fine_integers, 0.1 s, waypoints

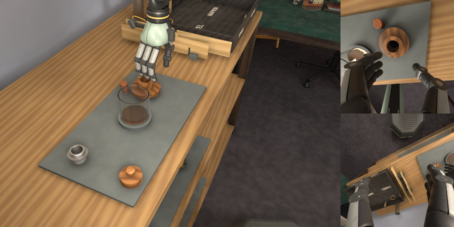R 450 -182 360, 0 0 -100, 0 100 0, 126, tips 0 -75 145, 23 74 147, 0 74 147, -23 74 147. L 557 111 100, -2 3 -100, 16 -99 -4, 68, tips 0 44 145, 23 -41 147, 0 -41 147, -23 -41 147. Base. Camera 6 613 576, 53 -54 -66, -70 -71 3
44951,-18205,36040,-8,-31402,-11,12610,0,-7530,14509,2303,7364,14674,0,7364,14674,-2303,7364,14674,55690,11067,9972,-30967,-2562,204,6806,0,4432,14511,2303,-4145,14683,0,-4144,14683,-2303,-4143,14683,0,0,0

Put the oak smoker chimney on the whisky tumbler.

45012,-18135,36029,-8,-31407,2,12610,0,-7528,14510,2303,7360,14675,0,7360,14675,-2303,7360,14675,58180,12583,7948,-30808,-3888,221,6466,0,3936,14461,2303,-3898,14633,0,-3898,14633,-2303,-3897,14633,-27,21,0
